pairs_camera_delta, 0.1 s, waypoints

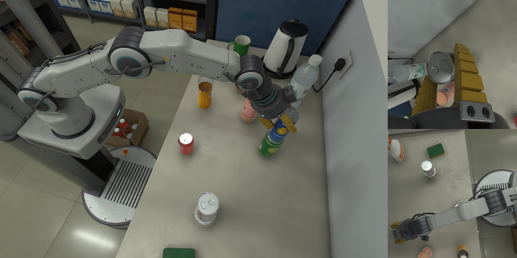R 281 -19 624, 62 46 64, -46 87 -17, 58. Camera 724, -1 -53 -85

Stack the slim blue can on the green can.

position x=-1 y=+0 z=+0 rotation rx=-0.4 ry=+0.6 rz=-0.1 grip=+23
